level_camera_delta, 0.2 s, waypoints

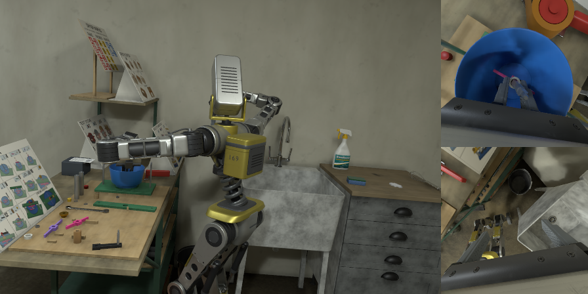R 18 282 1916, 0 100 0, 56 0 83, 110. L -402 499 1578, -14 92 37, 94 0 34, 22. Base. Camera 580, 2 20 98, 100 -9 0

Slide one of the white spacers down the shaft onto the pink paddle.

R500500500 L500501500500500500478 B500500500
